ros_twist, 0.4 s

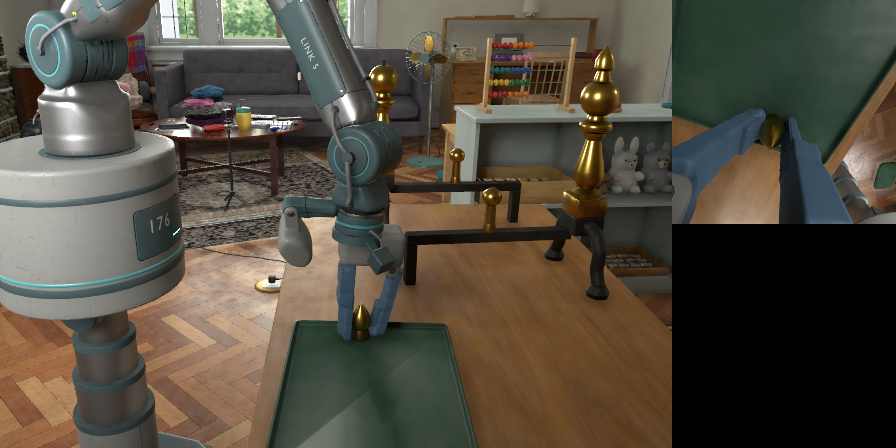R 568 -177 20, -6 -3 -100, -92 -37 7, 25. Base. Camera 765 -894 439, -28 90 -34, 96 29 0

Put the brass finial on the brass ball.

twist: {linear: {x: -0.010, y: 0.069, z: 0.100}, angular: {x: 0.00, y: 0.00, z: 0.07}}
gripper: {position: 0.000}
cmd_vel: {linear: {x: 0.000, y: 0.000}, angular: {z: 0.000}}
